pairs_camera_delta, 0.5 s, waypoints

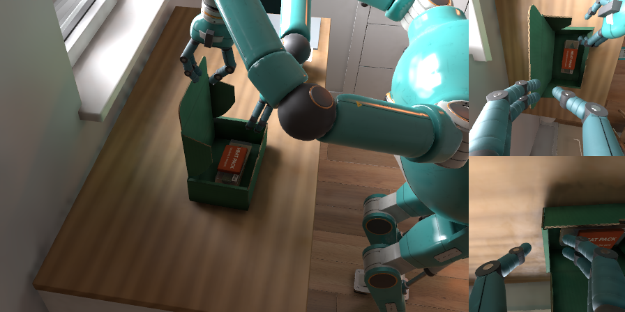R 56 -97 1314, -33 61 72, -23 69 -69, 49, tips 0 -34 146, 12 33 147, -12 33 147. L -60 -170 1076, -18 66 73, 96 28 -3, 18, tips 0 17 144, 12 -18 146, -12 -18 145. Base. Camera 951, -1 -71 -71

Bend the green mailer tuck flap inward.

R: position x=-4 y=+20 z=+21 rotation rx=-0.1 ry=-0.1 rz=+0.1 grip=-20 thumb thumb_x=+0 thumb_y=+11 thumb_z=+0 index index_x=+0 index_y=-9 index_z=+0 middle middle_x=+0 middle_y=-10 middle_z=+0 | L: position x=-33 y=+3 z=+15 rotation rx=+0.0 ry=-0.2 rz=+0.2 grip=-1 thumb thumb_x=+0 thumb_y=+1 thumb_z=+2 index index_x=+0 index_y=+1 index_z=+1 middle middle_x=+0 middle_y=+1 middle_z=+1 | base forward=+0 left=+0 turn_left=+0.0
